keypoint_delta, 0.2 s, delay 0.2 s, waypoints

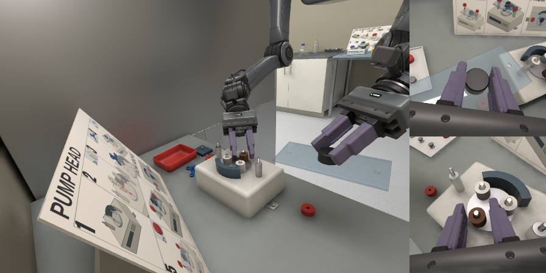R 66 282 495, -5 56 -83, -100 0 6, 34. L 191 196 326, -80 57 -18, -21 0 98, 33. Base. Camera 1199, -5 41 91, 99 12 0

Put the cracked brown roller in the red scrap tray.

R502501500480500502520500500 L500501499502499492497499509 B500500500
